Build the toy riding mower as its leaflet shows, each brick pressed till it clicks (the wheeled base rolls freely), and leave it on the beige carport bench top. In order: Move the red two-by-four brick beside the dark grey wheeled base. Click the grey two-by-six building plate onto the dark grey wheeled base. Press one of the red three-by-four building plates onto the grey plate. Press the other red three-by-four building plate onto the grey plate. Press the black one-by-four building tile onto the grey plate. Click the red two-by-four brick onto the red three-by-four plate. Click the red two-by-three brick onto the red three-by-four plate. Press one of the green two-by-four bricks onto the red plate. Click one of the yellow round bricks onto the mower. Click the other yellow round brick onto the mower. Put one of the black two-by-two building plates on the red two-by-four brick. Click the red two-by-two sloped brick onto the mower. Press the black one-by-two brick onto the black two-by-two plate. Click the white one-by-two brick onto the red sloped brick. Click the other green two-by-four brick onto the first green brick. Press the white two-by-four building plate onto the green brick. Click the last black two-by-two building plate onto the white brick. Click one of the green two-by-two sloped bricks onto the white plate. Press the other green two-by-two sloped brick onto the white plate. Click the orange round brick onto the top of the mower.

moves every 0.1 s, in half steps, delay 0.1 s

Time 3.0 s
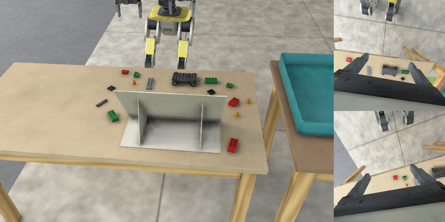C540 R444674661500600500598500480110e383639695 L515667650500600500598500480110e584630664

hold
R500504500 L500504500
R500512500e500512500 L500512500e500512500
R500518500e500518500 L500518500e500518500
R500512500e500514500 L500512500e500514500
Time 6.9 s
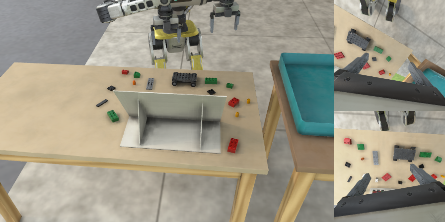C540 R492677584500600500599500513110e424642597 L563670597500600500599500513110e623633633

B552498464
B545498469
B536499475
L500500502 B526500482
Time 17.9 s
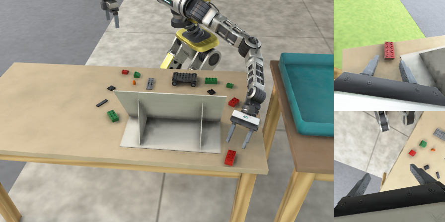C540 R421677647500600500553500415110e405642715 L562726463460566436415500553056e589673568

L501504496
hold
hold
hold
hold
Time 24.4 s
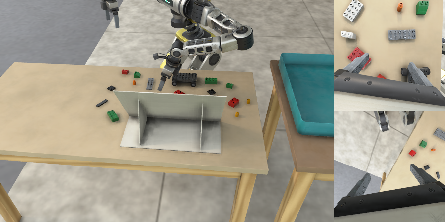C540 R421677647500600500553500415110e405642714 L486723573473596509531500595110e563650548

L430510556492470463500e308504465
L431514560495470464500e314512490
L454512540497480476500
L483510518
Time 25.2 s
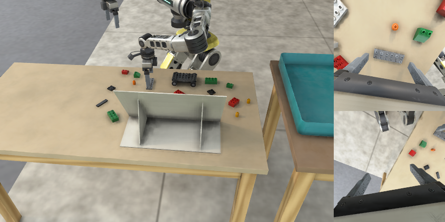C540 R421677647500600500553500415110e405642714 L471726586500600500508500600110e527652544

hold
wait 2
L499514498
L499530496
L499534498
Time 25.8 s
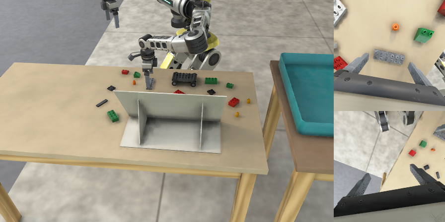C540 R421677647500600500553500415110e405642714 L471729585500600500508500600110e527652544

L500528500
L500520500
L500512500
hold
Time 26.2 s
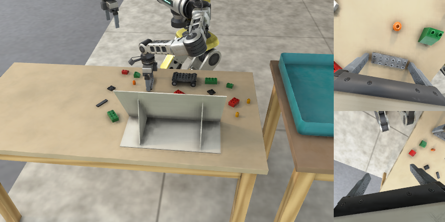C540 R421677647500600500553500415110e405642714 L471734585500600500508500600110e526655544

hold
L500500500500500500460
L500500500500500500460
L500500500500500500460
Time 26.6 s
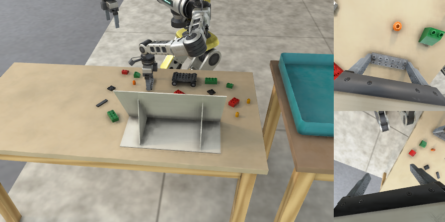C540 R421677647500600500553500415110e405642714 L471734585500600500508500600095e526656544

L500500500500500500490
L500494500500500500490
L500462500500500500490
L500428500
L500414500
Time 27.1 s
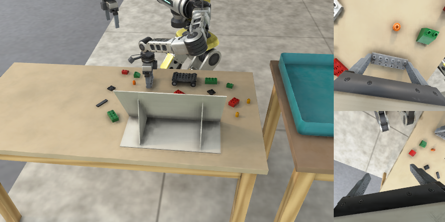C540 R421677647500600500553500415110e405642714 L471726585500600500508500600094e527652544

L500420500e512460498
L500450500
hold
L500500500
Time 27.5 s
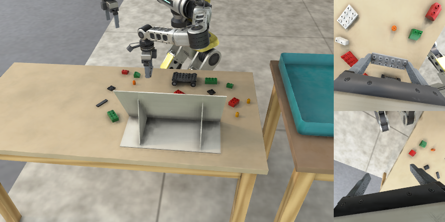C540 R421677647500600500553500415110e405642714 L471715585500600500508500600094e529647544

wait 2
B501500505
B501500513
B502500523
B503500532
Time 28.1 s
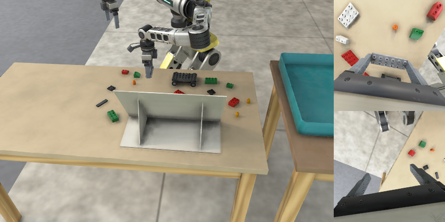C540 R421677644500600500555500417110e403642710 L473715584500600500506500600094e533647544

R499500498 L501500498 B504500541
B505500549
R502500498 B505500556
B506501562
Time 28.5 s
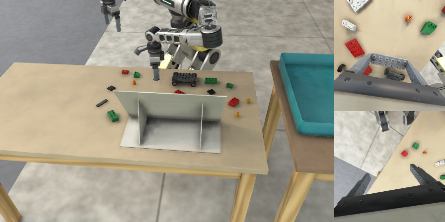C540 R424677630500600500566500425110e397642691 L484715577500600500492500600094e550647547

B506501568
B507500573
B507500576
B508501578
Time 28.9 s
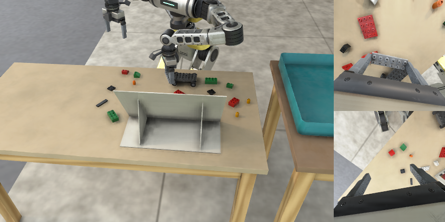C540 R433677609500600500580500441110e393642662 L502715570500600500471500596094e574647555

L502500500 B508501580
L502500500500498500500 B507500580
B507500579
B507501576
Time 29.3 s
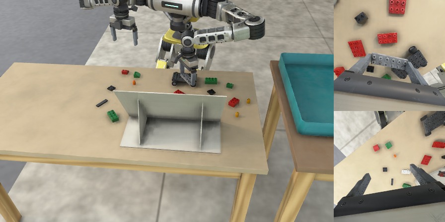C540 R448677588500600500592500462110e397642630 L525715567500600500448500585094e599647570

B507501573
B507500569
B506500564
B506500558
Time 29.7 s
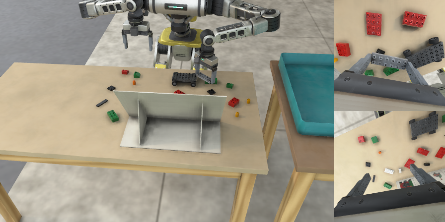C540 R466677573500600500599500483110e406642603 L545715569500600500431500572094e617647587

B505500551
L498500499 B504500543
B503501534
R499500502 B502501525
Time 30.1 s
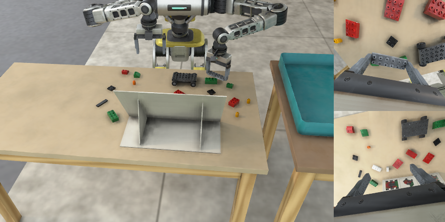C540 R480677565500600500600500498110e415642587 L559715573500600500421500561094e625647600

L500500500500502500500 B501500516
R497500500 L497500500 B501499507
hold
hold
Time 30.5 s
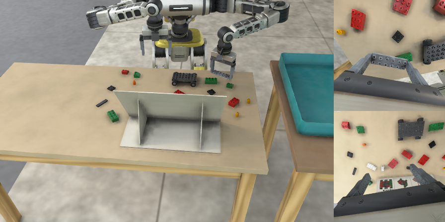C540 R483677563500600500600500502110e417642584 L562715574500600500419500558094e627647603

hold
E499500
E484500
E456500
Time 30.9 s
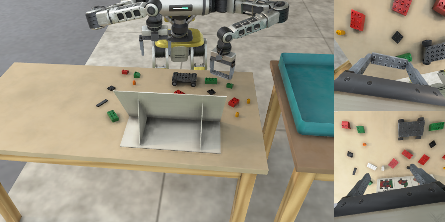C540 R483677563500600500600500502110e417642584 L562715574500600500419500558094e627647602

E422500
E395500
E383500
E390500
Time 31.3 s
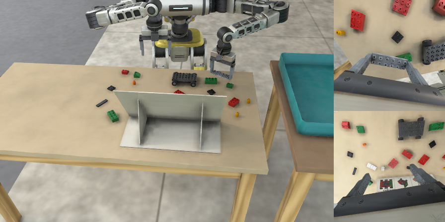C540 R483677563500600500600500502110e417642584 L562715574500600500419500558094e627647603

E415500
hold
hold
hold
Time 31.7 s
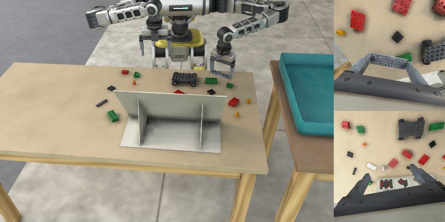C540 R483677563500600500600500502110e417642584 L562715574500600500419500558094e627647603

hold
hold
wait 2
R500522490500534500478e498488504 L454496515500530500500
R500544478500570500500e496492504 L407494532500560500500
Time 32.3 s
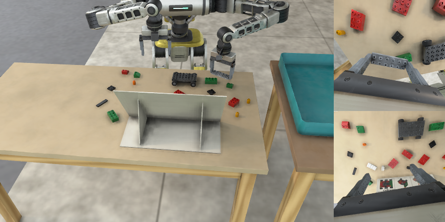C540 R483677563500600500600500499107e417641584 L561715574500600500420500560094e625647600

R499552470500582500500e502504498 L391496538500572500500
R501550468500582500500 L393500538500572500500
R503548468500582500500 L393508538500570502500
R503550470498582500500 L393516538500570502500
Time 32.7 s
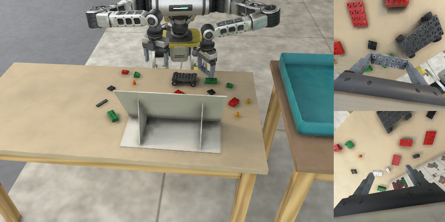C540 R483688556500600500581500441088e418643583 L537714583501600500463501593094e605646583

R502552474498582500500 L397530536500570502500
R500552478498582500500 L409540532500566500500
R500554480500582500500 L446532519500540500500
R502556484500582500500 L482518506
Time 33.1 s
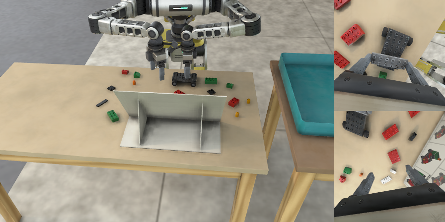C540 R484700551499600500531500405088e419648582 L516721590501600500512500599094e584651575

R502556488498582500500
R500558490498582500500 L502502500
R500558492500582500500
R500556492500582500500
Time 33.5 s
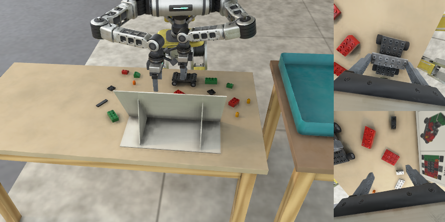C540 R484713548500600500469500405088e420655581 L515723590500600500514500599094e584652576

R500558492498582500500
R500554494498578500500
R500538498500548500500
R500518500500516500500
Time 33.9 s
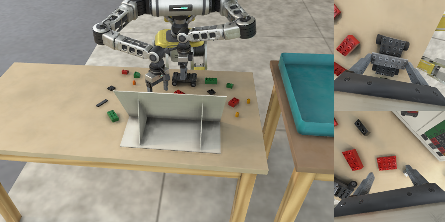C540 R484725547499600500422500438088e422661581 L515723590500600500513500599094e584652576

R500506500
hold
hold
hold
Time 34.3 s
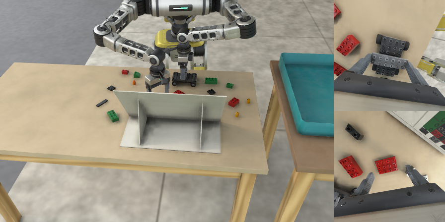C540 R484726547500600500420500440088e422661581 L515723590500600500513500599094e584652576

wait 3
R510502498500498500500 L500502498500502500500
R518508496500496500500 L500504498
R514518498 L502506498500502500500
R504526500 L502508498e502500500
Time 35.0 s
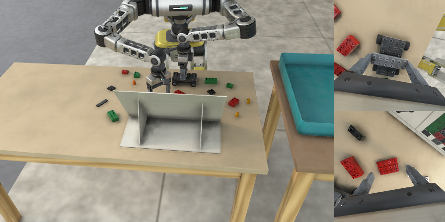C540 R486727546500600500421500438088e424662580 L516723590500600500514500599094e584652576

R500530500 L504508498e504496500
R500528500 L504508500
R500520500 L504506502
R500510500 L504506504
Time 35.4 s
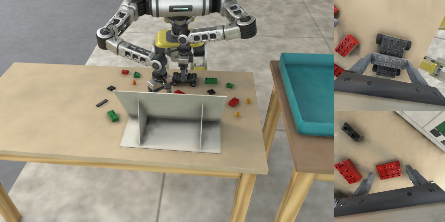C540 R486733546499600500421500438088e425665580 L516725590500600500515500599094e585652576

R500504500 L502506502
L500506500
L498510500
L500516500
